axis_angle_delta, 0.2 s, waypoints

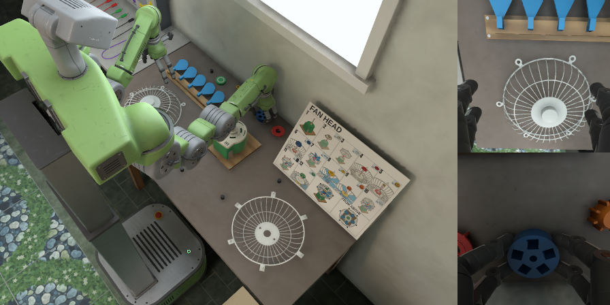R 665 -53 18, 9 0 -100, -1 100 0, 43, tips 19 -30 146, 18 29 146, -18 30 146, -18 -31 146. L 421 323 167, 0 0 -100, 0 -100 0, 126, tips 18 74 147, 18 -74 147, -18 -74 147, -18 74 147. Base. Camera -127 -734 1350, 35 40 -84, 75 -66 0

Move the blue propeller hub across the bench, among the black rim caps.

right position: 0.0 0.0 0.2; gripper: 2.8; thumb: 0.0 0.8 -0.2; index: 0.0 -1.2 -0.3; middle: 0.0 -1.2 -0.3; ring: 0.0 1.3 -0.3
left position: 0.0 0.0 0.0
